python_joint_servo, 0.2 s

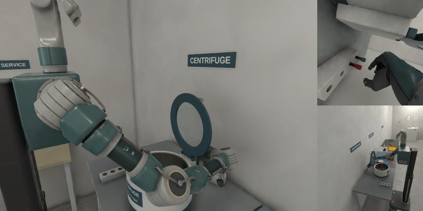R joints 40 23 -34 58 104 -64 -156, 663 -48 121, 72 52 -47, -59 81 -1, 16, tips 15 25 124, 15 69 126, 6 44 74, -10 40 66, -21 39 60. Torso joints 783. Base. Camera 60 -653 605, 46 85 -25, 87 -48 -3
arm.servo_j([0.691, 0.398, -0.591, 1.007, 1.817, -1.111, -2.727])
arm.gripper.move(0.016)
arm.move_thumb(0.015, 0.025, 0.124)
arm.move_index(0.015, 0.069, 0.126)
arm.move_middle(0.006, 0.044, 0.074)
arm.move_ring(-0.010, 0.040, 0.066)
arm.move_little(-0.021, 0.039, 0.060)
torso.move(0.783)
base.move(0.000, 0.000, 0.000)

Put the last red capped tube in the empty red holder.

arm.servo_j([0.669, 0.386, -0.588, 0.995, 1.815, -1.102, -2.754])
arm.move_index(0.015, 0.068, 0.125)
